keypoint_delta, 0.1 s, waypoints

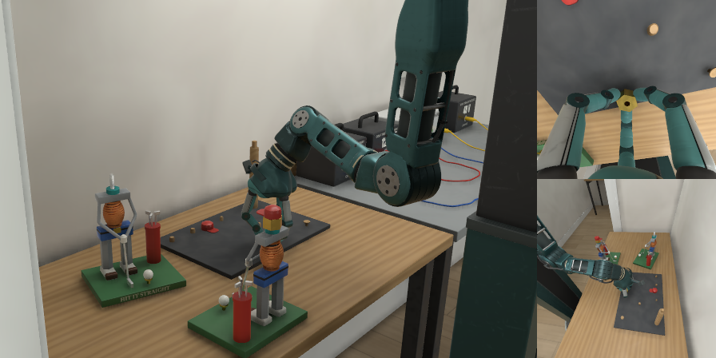R 18 567 1235, -1 100 0, 100 0 9, 24, tips 0 -20 152, 18 10 151, -18 10 152. Camera 606, 1 34 94, 100 -2 0

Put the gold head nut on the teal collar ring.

R500492500514500501486500499t500506497i492496496m509495496
